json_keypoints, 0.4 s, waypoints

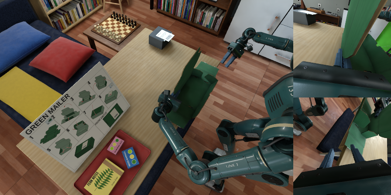R 371 -307 854, 15 74 -65, 52 50 69, 52. L 504 61 872, 3 -97 -25, -100 -2 -3, 3. Base. Camera 322 618 1704, 30 -44 -85, -82 -57 0
{"right": {"points": [353.2, -396.6, 932.0, 352.8, -325.4, 828.9, 390.1, -289.3, 878.9]}, "left": {"points": [500.1, 176.6, 902.8, 492.3, 60.4, 871.8, 515.0, 60.9, 872.5]}, "base": [0.0, 0.0, 0.000]}

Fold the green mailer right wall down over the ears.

{"right": {"points": [354.4, -398.3, 921.2, 353.0, -327.7, 817.8, 388.6, -290.2, 868.0]}, "left": {"points": [499.4, 176.0, 899.3, 492.4, 59.7, 868.9, 512.8, 60.1, 869.5]}}
